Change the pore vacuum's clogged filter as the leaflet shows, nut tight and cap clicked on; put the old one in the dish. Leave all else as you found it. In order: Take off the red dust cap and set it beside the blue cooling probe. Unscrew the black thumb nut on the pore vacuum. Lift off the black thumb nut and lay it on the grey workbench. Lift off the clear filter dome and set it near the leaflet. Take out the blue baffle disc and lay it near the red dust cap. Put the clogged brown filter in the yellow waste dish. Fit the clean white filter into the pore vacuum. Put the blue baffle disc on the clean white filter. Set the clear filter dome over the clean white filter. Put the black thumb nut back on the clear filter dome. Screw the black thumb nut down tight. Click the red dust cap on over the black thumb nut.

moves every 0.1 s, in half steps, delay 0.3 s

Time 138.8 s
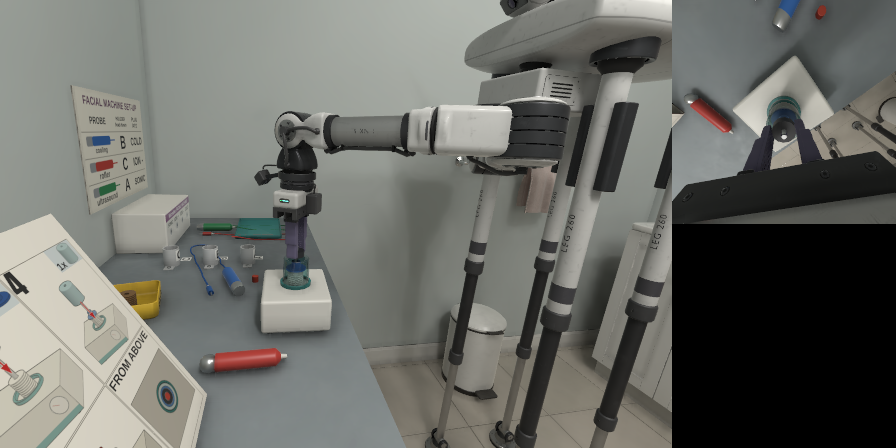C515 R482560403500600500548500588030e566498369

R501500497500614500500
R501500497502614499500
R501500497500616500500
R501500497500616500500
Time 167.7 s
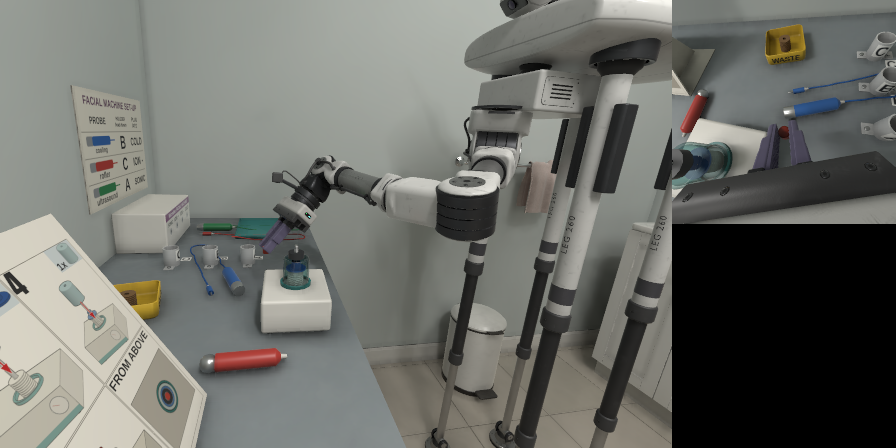C515 R464563424441573464448500586015e556524375

R549434437
R546466440
R542500448500498500500
R526524468
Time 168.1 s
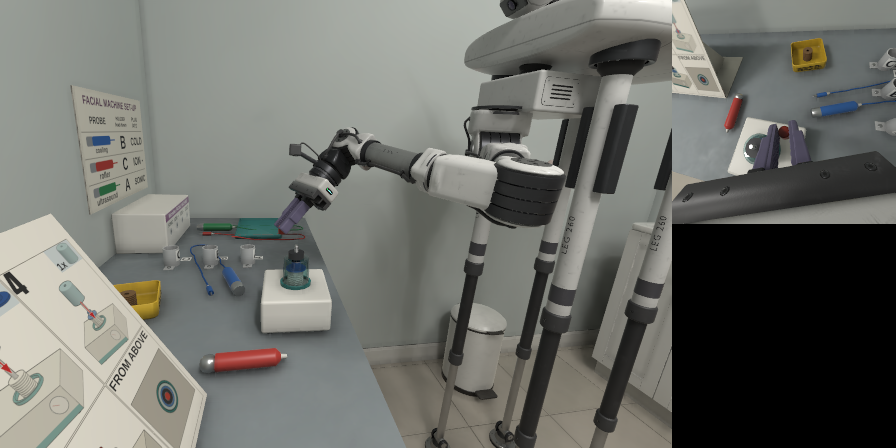C515 R475547410441573464448500585015e572516367

R508532487
R501524497
hold
hold
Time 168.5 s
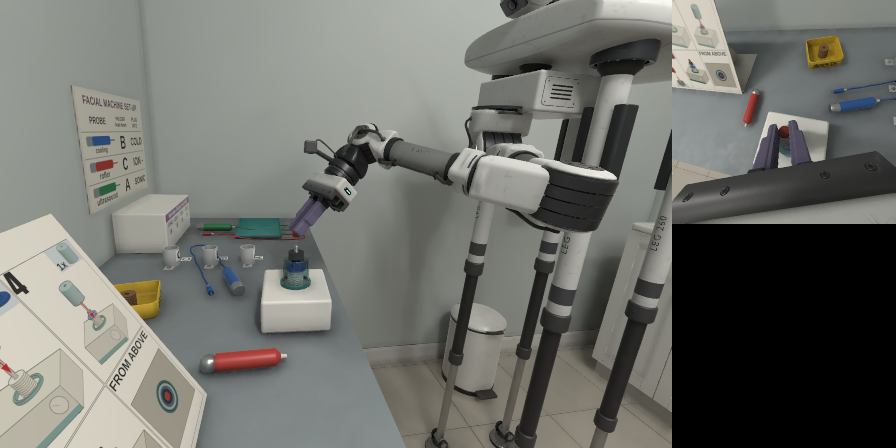C515 R481550403442573464447500585015e583518365

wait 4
R500502500
R500504500
R500506500
R500510500
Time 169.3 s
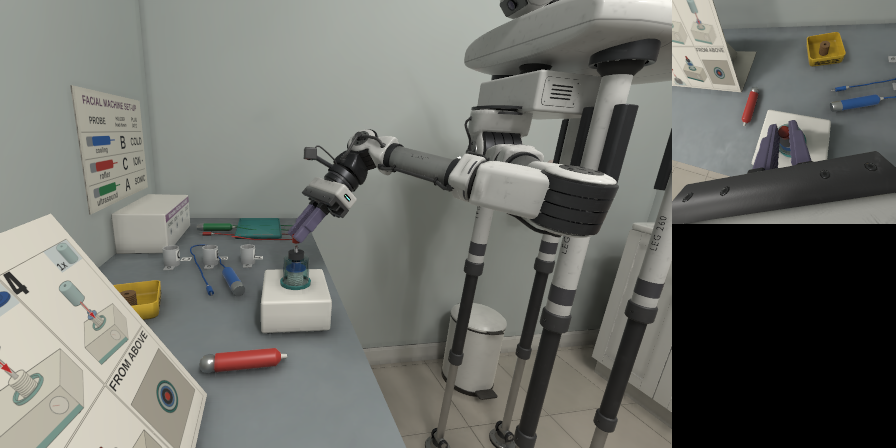C515 R481551403442573464447500585015e583519365

R500512500
R500510500
R500508500
R500508500
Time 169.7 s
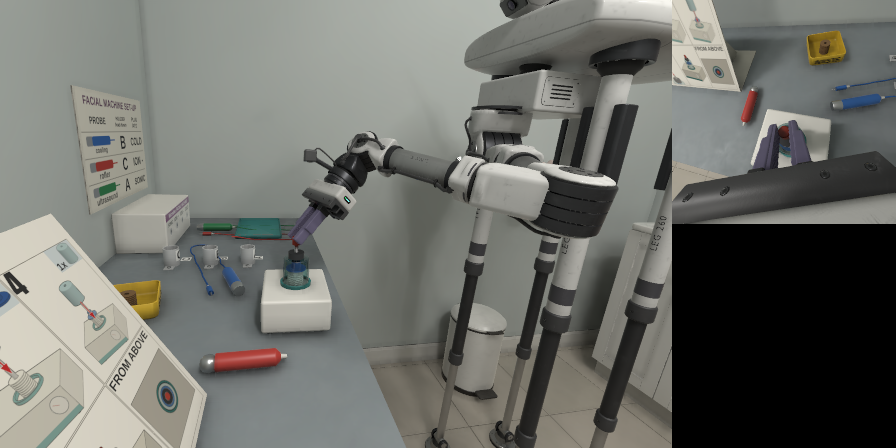C515 R481553403442573464447500585015e584520365

R500508500
R500508500
R500510500
R498512501
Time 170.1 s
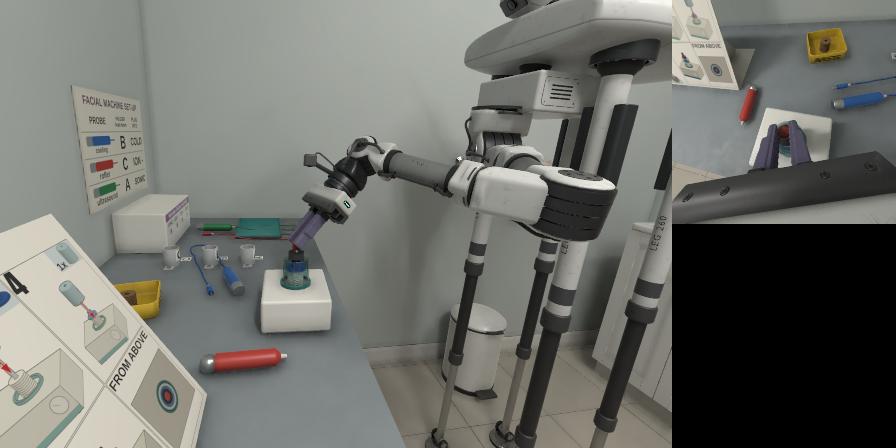C515 R481555403442573464447500585015e584521365

R498514501
R499502498500500500500
hold
hold
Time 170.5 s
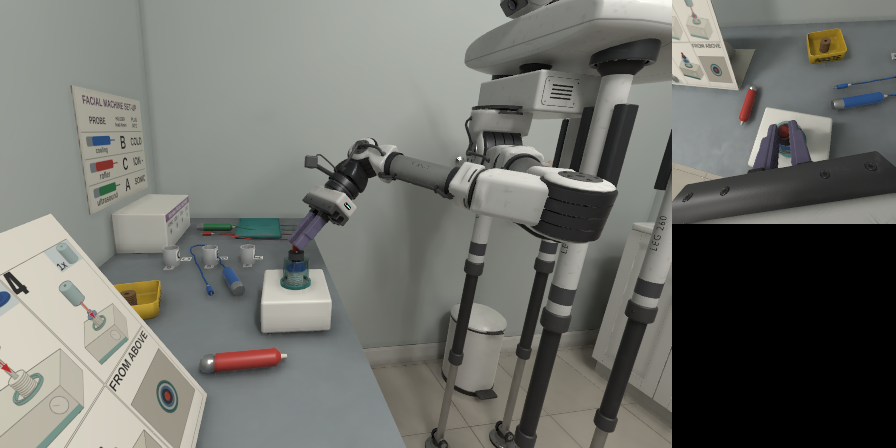C515 R481555403441572463447500585015e584521365

hold
hold
hold
R500502500499500498525
